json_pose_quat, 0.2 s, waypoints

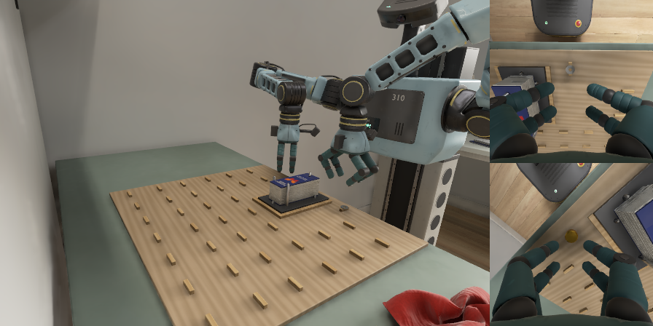R 348 -155 68, 0 0 -100, 66 75 0, 34, tips 19 -25 131, 19 25 131, -19 25 131, -19 -26 131. L 351 71 92, 0 0 -100, -1 100 0, 39, tips 19 26 111, 19 -29 114, -19 -28 113, -19 28 113. Base. Camera 927 516 357, -51 -80 -31, -85 53 3
{"right": {"position": [0.348, -0.155, 0.068], "rotation": [0.000, 0.352, 0.936, 0.001], "gripper": 0.034, "thumb": [0.019, -0.025, 0.131], "index": [0.019, 0.025, 0.131], "middle": [-0.019, 0.025, 0.131], "ring": [-0.019, -0.026, 0.131]}, "left": {"position": [0.351, 0.071, 0.092], "rotation": [0.001, 0.007, -1.000, -0.001], "gripper": 0.039, "thumb": [0.019, 0.026, 0.111], "index": [0.019, -0.029, 0.114], "middle": [-0.019, -0.028, 0.113], "ring": [-0.019, 0.028, 0.113]}, "base": [0.000, 0.000, 0.000]}

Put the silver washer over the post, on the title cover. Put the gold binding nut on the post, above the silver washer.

{"right": {"position": [0.347, -0.156, 0.059], "rotation": [0.000, 0.360, 0.933, 0.001], "thumb": [0.019, -0.025, 0.130]}, "left": {"position": [0.350, 0.070, 0.060], "rotation": [0.000, 0.006, -1.000, -0.001], "gripper": 0.023, "thumb": [0.019, 0.019, 0.109], "index": [0.019, -0.020, 0.109], "middle": [-0.019, -0.020, 0.109], "ring": [-0.019, 0.020, 0.109]}}
